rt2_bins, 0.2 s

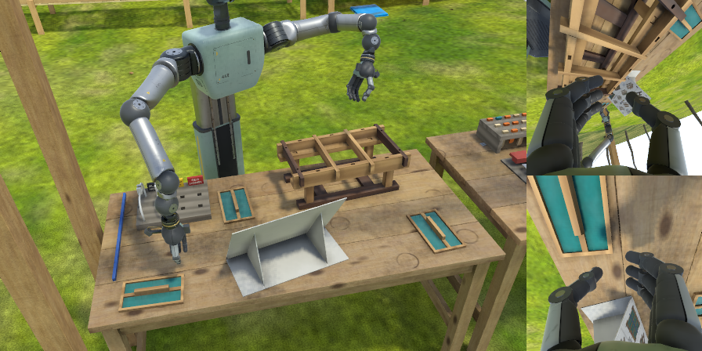R 546 -537 106, 0 0 -100, -89 46 0, 34, tips 0 -27 145, 23 25 146, 0 25 146, -23 25 146. L 454 404 381, 30 -49 -82, 95 8 30, 34, tips 0 27 145, 23 -25 146, 0 -25 147, -23 -25 147. Base. Camera 1682 -868 1251, -69 43 -59, 56 82 -6

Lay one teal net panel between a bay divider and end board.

0 129 127 127 128 128 128 187 128 128 128 128 128 128 128 128 128 128 128 128 128 127 128 128 128 128 186 128 128 128 128 128 128 128 128 128 128 128 128 131 85 128
